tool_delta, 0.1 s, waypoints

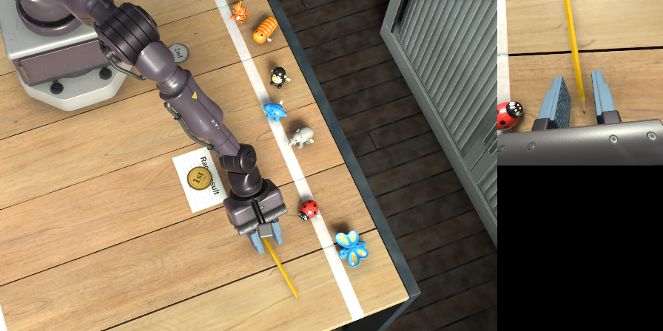R 42 1236 389, 28 80 -53, -88 0 -47, 28. Camera 1967, 1 92 40, 100 -1 0

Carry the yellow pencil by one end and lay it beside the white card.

R500500500500500500472
